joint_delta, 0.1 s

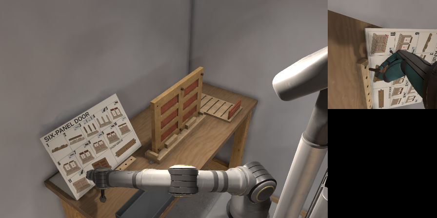R joints -56 68 -47 68 -10 29 22, 635 175 67, 17 -62 -77, 97 26 0, 2, tips 13 29 104, 14 49 105, 5 38 53. Torso joints 589. Base. Camera -68 687 979, 48 -67 -56, -81 -58 0

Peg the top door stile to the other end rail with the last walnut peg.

R486492484525502491520498t501511497i502489496m500500500 B500500500
